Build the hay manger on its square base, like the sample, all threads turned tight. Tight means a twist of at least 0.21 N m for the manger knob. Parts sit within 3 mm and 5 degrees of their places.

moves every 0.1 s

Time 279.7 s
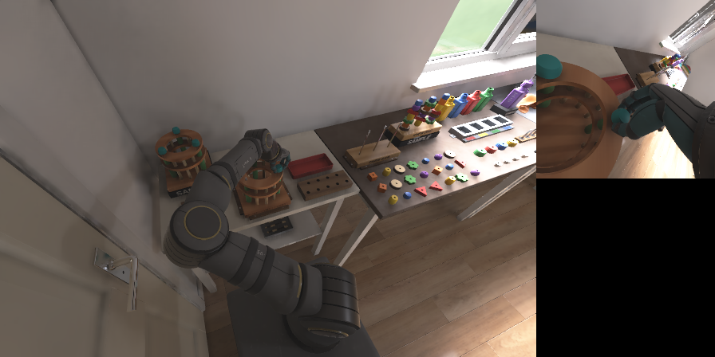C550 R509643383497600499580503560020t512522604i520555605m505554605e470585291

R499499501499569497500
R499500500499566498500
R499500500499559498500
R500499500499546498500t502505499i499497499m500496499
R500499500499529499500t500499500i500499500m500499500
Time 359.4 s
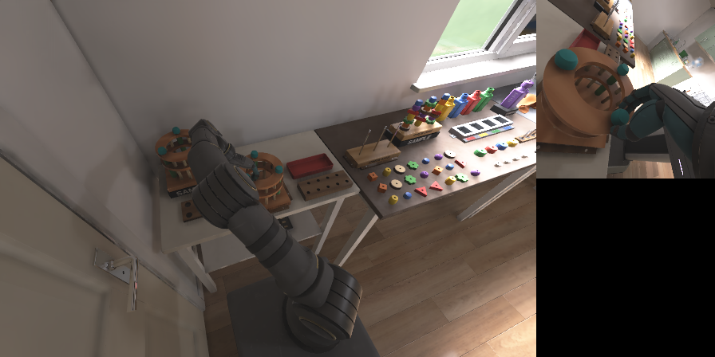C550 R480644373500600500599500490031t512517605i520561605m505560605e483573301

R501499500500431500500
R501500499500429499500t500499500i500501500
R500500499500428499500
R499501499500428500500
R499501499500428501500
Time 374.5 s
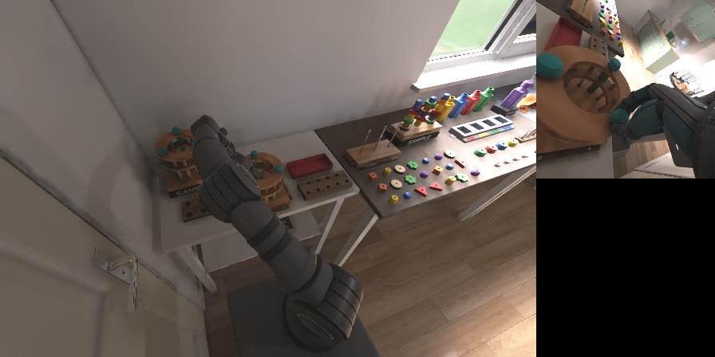C550 R480644373500600500595500470021t511521604i521555606m505555606e483578308

R499500500500494500500t500497500i500501499m500501499
R500500500500478500500t500497500i500501499m500501499
R500500500500462500500t500493500i500508499m500508499
R501499500500446500500t501495501i499510500m500510500
R501499500500436500500t501497500i499507500
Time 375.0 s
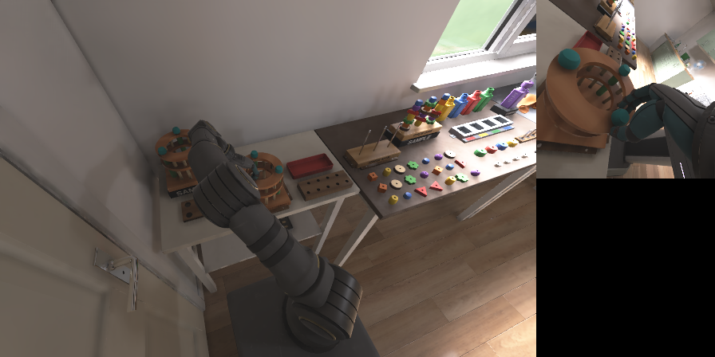C550 R480644373500600500600500501036t512515604i521563605m505563605e484572301

R501499500500431499500t501499500i499502500m500502500
R500500500500429499500
R500500500500429500500i500499500
R499500499500429500500i500499500
R499500499500429501500
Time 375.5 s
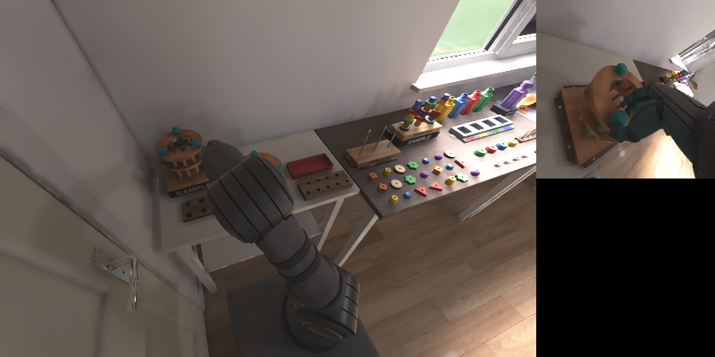C550 R480644373500600500554500584038t512514604i520565605m505565605e497556289

R499501498500433501500
R500500499500445501500
R501499501501457500500
R501498502501465500500
R501499502501468500500
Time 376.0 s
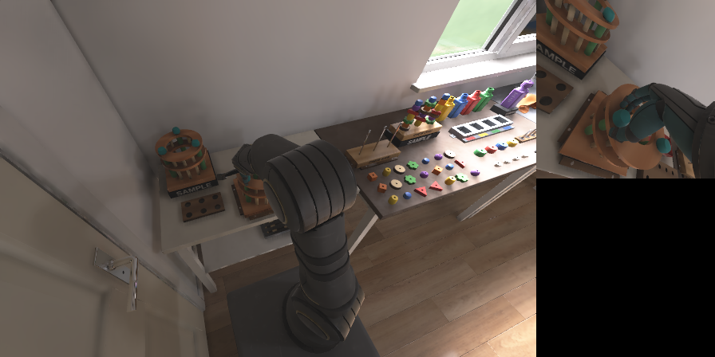C550 R480644372500600499481501598038t512514604i520565605m505565605e512550290

R501499501500469500500
R501499501500469500500e532501516
R501498502500468501500e530503516
R500499502500468501500
R500499501500464501500
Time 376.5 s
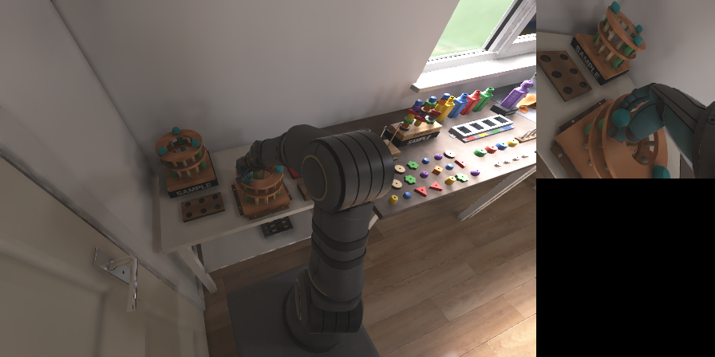C550 R480644372501600499441501581038t512514604i520565605m505565605e524550296

R499498501500453501500
R500498501500441501500
R500498502501432502500
R501499502501429502500
R502500501500428501500
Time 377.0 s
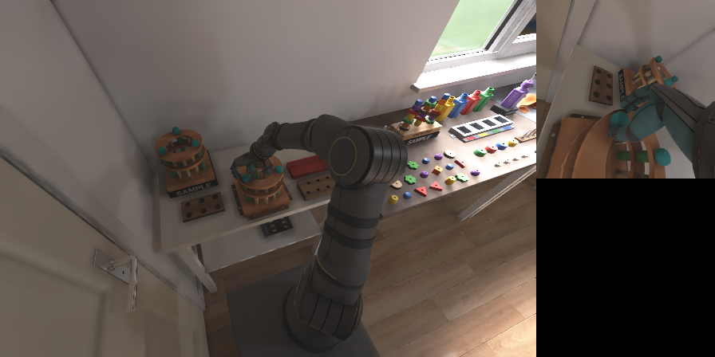C550 R479644373500600500401500514038t512514604i520565605m505565605e537559311

R502501501500429500500
R502501500500429500500
R502501500500431499500
R502500500500437499500
R501500500500448499500
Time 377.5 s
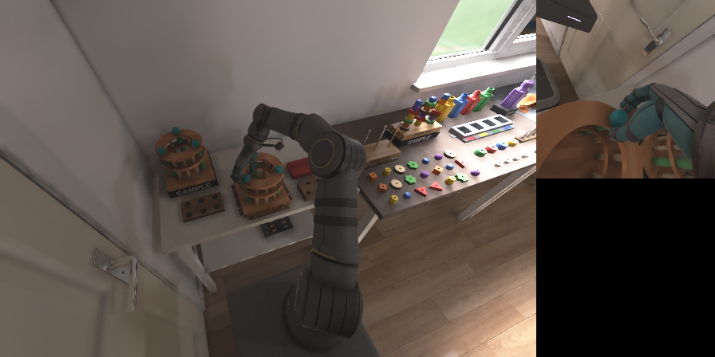C550 R480644373499600501427500431038t512514604i520565605m505565605e532577328

R500500499499467499500
R500500499
hold
hold
hold
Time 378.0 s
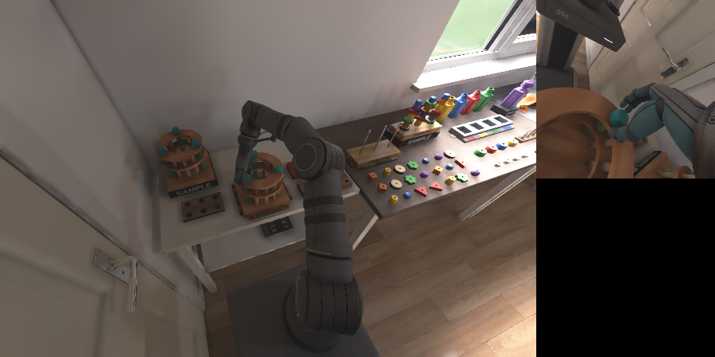C550 R480644373500600500458500409038t512514604i520565605m505565605e526583331

Rt500504500i500496500m500497500
R501500500500501500500t500505500i500495500m500496500
R501500500500502500500i500495500m500496500
R501500500500503500500t500504500i500495500m500496500
R501500500500504500500t500504500i500495500m500496500
R501500501500504500500t500504500i500495500m500496500
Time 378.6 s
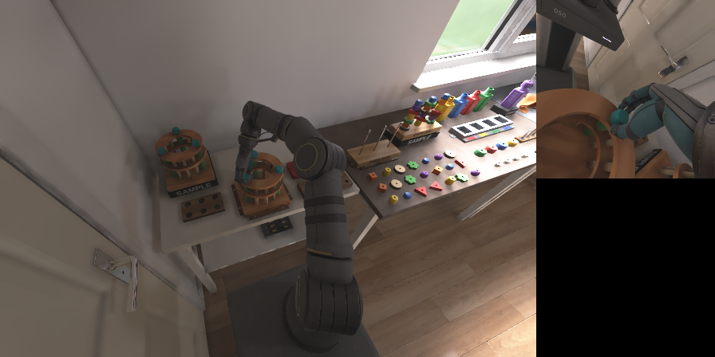C550 R480644373500600500456500410027t512519604i520558605m505560605e527582331

R500500500500505500500t500499500i500495500m500496500
R500500500500508500500i500499500m500496500
R500499500500512500500m500496501
R501499501500517501500i500501500m500496500
R501500500500522501500t501508499i499495499m500497499
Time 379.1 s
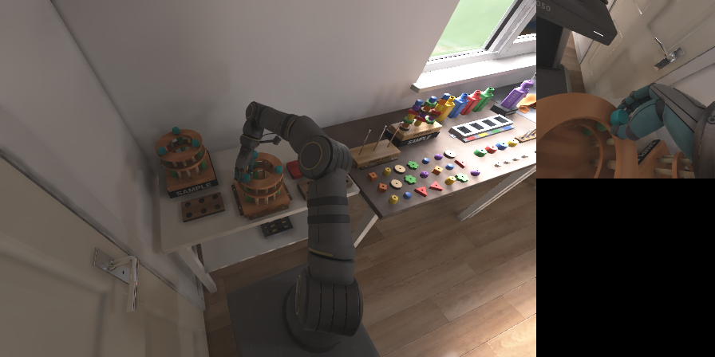C550 R480644373500600500446500416024t512518605i520555605m505555606e529580330

R501500501500526500500t502519495i498490497m500493496
R501500501500528500500t503528490i498485495m499487494
R500499501500528500500t503525491i498487495m499488494
R500499501500528500500t503521493i498489496m499489495
R500499501500528500500t503523492i498488496m500488495
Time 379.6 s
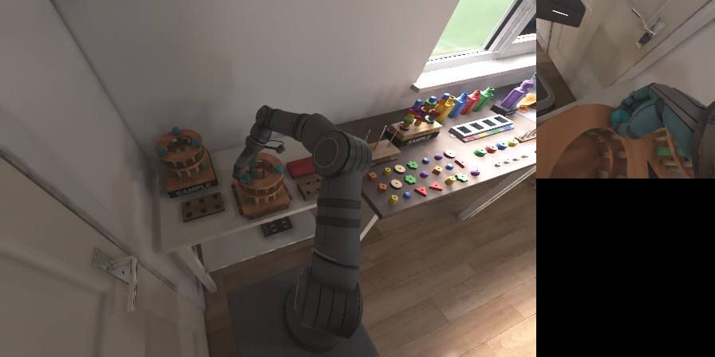C550 R480644373500600500418500443019t512522604i520553605m505555605e535573325

R500499501500528500500t503526490i498487495m500487494
R500499501500528500500
R501499500500527500500
R501499501500528500500t504526490
R501499501501528500500t504520493i497490497m499489495
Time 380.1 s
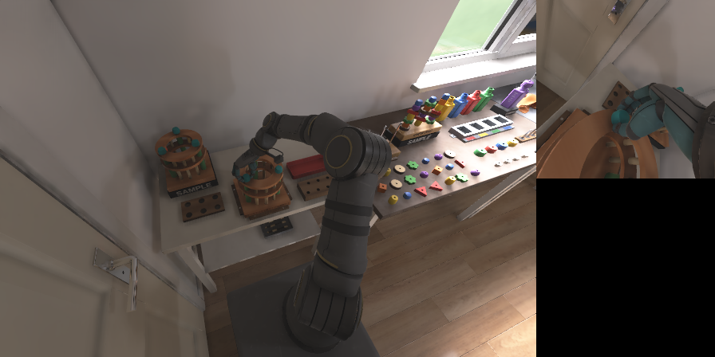C550 R480644373500600500402500479019t511522604i521553605m506555605e538566318

R501499501501528500500t505522492m499488495
R501499501500528500500t505525491i497488496m498487494
R501499501500528500500t506526490i498486495m498486494
R501499501500528500500
R501499501500527500500i497486495
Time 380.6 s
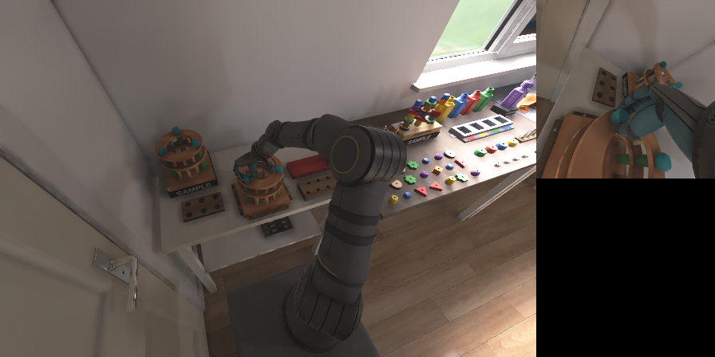C550 R480644373500600500402500518018t511523604i522553605m504554605e537559310

R500499500500528500500
R500499500500528500500
R500499501500528500500
R501499501500528500500
R501499501500526500500t511526490m501487494
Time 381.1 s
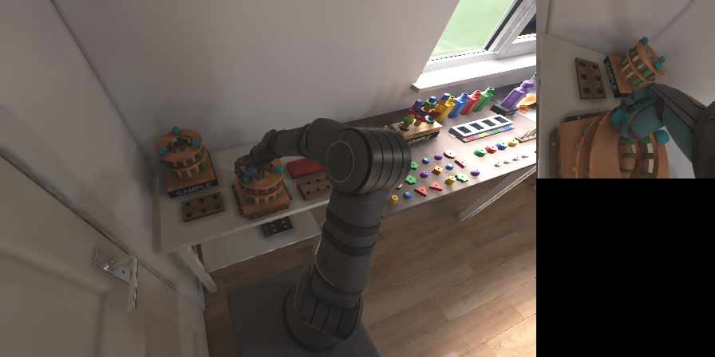C550 R480644373500600500416500554017t507523604i521553605m504554605e533554303

R501499502501521500500
R501499501501516500500
R501499501500512500500
R500499500500510500500t512526489i497485494
R500499499500509500500
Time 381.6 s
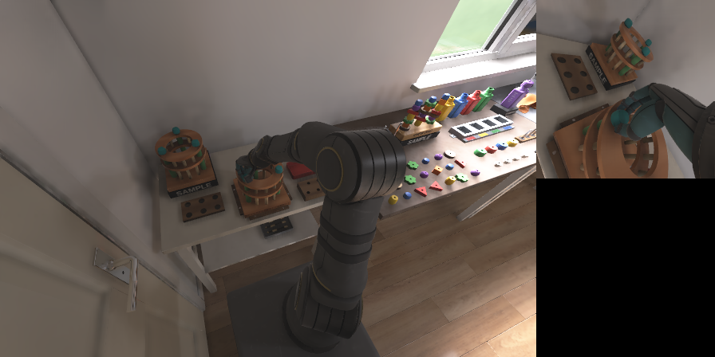C550 R480644373500600500431500572017t508523604i520553605m505553605e528551299

R500499499500511500500
R500500499499517500500t514526489
R500500499499521500500
R500499499500519500500
R500499499500515500500
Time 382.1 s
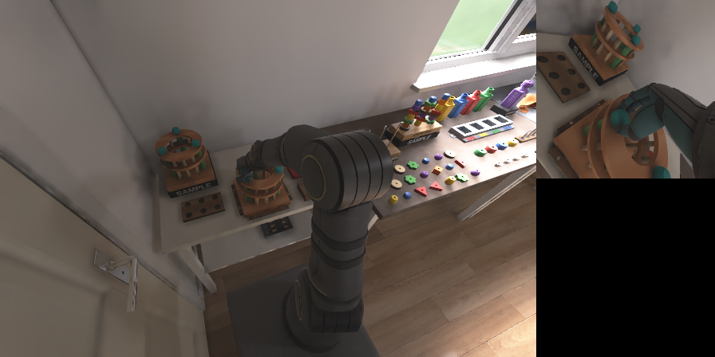C550 R480644373500600500448500585016t507524603i521553605m505553604e522550295

R500499499500512500500t516526489m499488495
R500500500500498500500
Rt518527489i496485494
hold
hold
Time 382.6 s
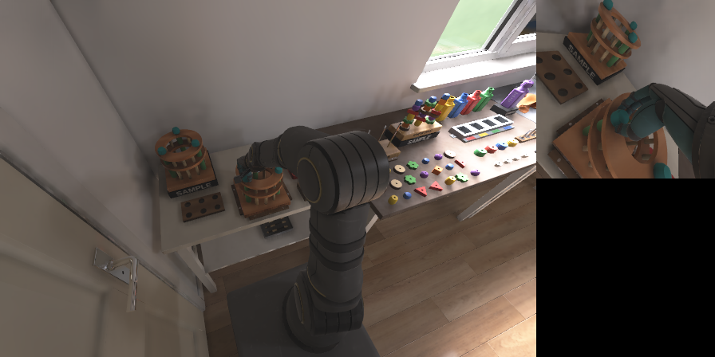C550 R480644373499600500450499587017t507523603i520553605m505553604e522550295

hold
R500500500500499500500t512519494i499490496m500493497
R500499500500497500500t503505499i500497499m500498499
R500499500500496500500t500499500i500501500m500501500
R500500499500496500500t500499500i500501500m500501500
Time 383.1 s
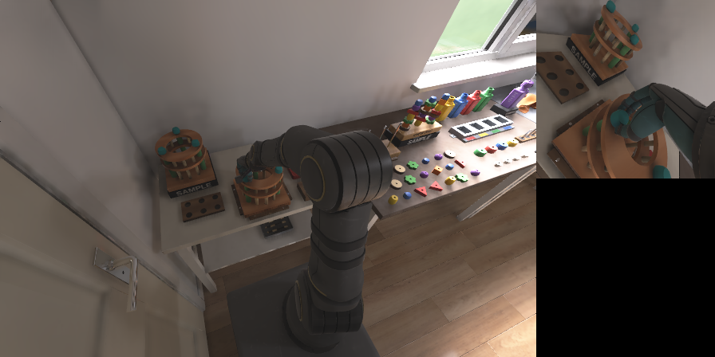C550 R480644373499600500447499585019t506522604i520554605m505554605e523550296

R500500499500497500500t501499500i500502500m500502500
R501499500t501498500i500502500m500502500
R501491500t503494500i500507500m500507500
R502480500499502500500t505491500i500510500m500511500
R507465501500504500500t504494500i500508500m501508500
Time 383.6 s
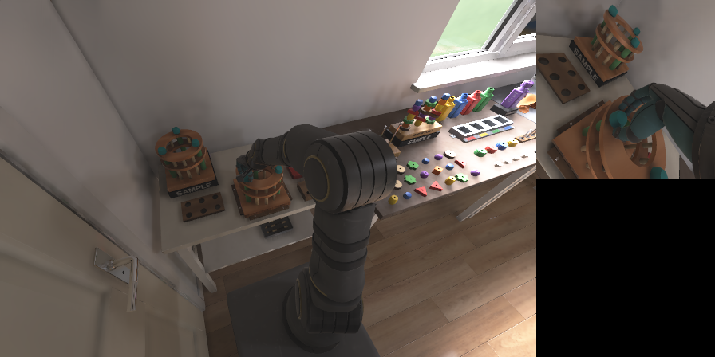C550 R480643373499600500445499583029t508517604i520559605m505559605e524550294

R516455501500505500500t503497500
R533455501500502500500t502500501
R549462501500498499500
R561472501499495499500
R566478502499494500500
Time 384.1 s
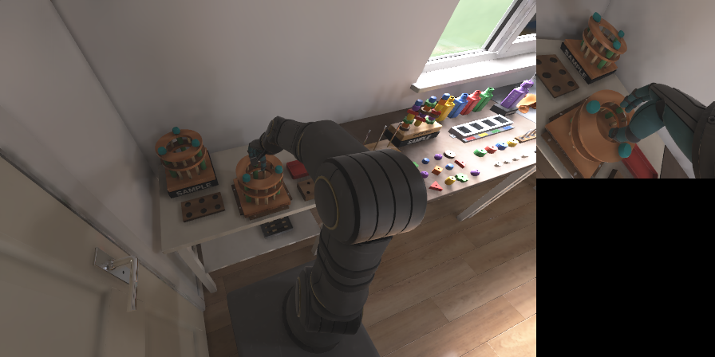C550 R494626373500600500446500584039t512513605i520565605m506565605e525547283

R566482502499494500500
R562484502500494500500
R551487501500495500500
R537490501500496500500
R522494501
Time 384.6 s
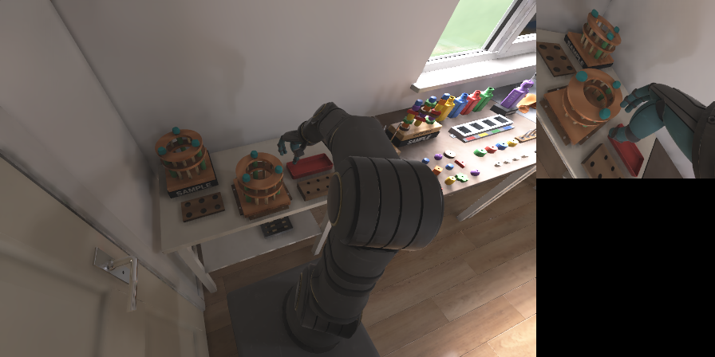C550 R517620374500600500440500580039t512513605i520565605m506565605e528547282

hold
hold
hold
hold
hold
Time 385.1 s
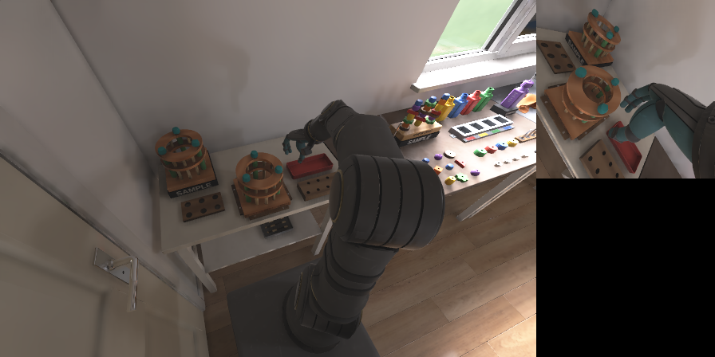C550 R520619374500600500439500579039t512513605i520565605m506565605e528547282

hold
hold
hold
hold
hold
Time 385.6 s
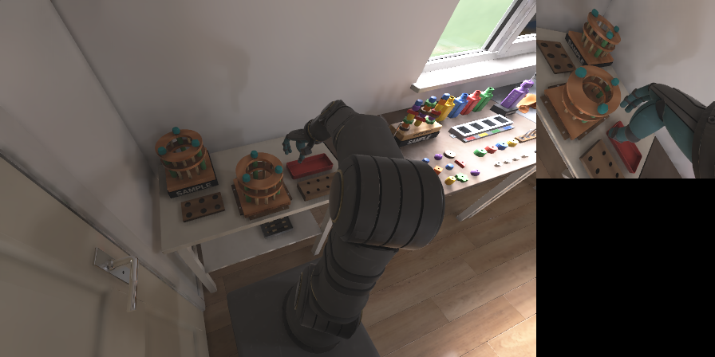C550 R520619374500600500439500579039t512513605i520565605m506565605e528547282

done
